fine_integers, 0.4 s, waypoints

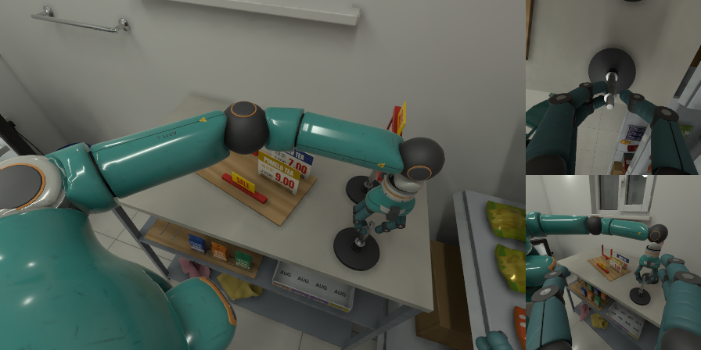R 321 -196 1171, 33 94 -7, 94 -33 8, 126, tips 0 -75 146, 12 74 147, -12 74 147. L 564 -13 943, 1 2 -100, 68 -74 -1, 17, tips 0 18 145, 12 -17 146, -12 -17 146. Base. Camera 176 -114 1487, 38 53 -76, 82 -57 1
32072,-19579,117075,-14893,-11470,-14702,12610,0,-7489,14558,1151,7363,14674,-1151,7363,14674,56441,-1253,94301,-29168,-11360,-206,1724,0,1753,14479,1151,-1675,14629,-1152,-1687,14607,0,0,0

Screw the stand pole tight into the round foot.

32087,-19541,117071,-14894,-11470,-14701,12610,0,-7487,14559,1151,7360,14675,-1151,7360,14675,56512,-922,94228,-22115,-22287,-279,1834,0,1842,14579,1151,-1689,14660,-1151,-1765,14692,-64,-4,3
